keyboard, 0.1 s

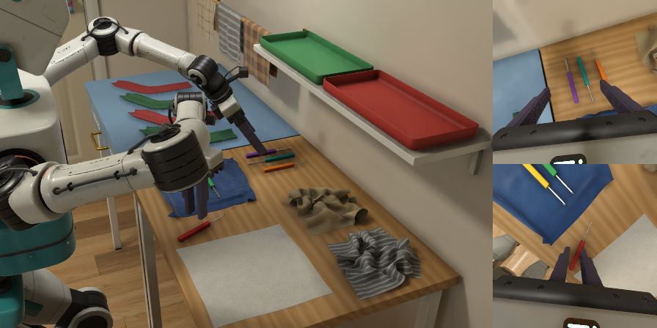R -112 725 1047, 1 100 0, 85 0 -53, 24. L 28 716 1383, 53 84 13, 24 0 -97, 116. Base. Camera 1554, 0 50 87, 100 0 0

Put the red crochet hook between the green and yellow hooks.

R> f3 s5 e3 z3 L> d7 f2 s4 q2 z3
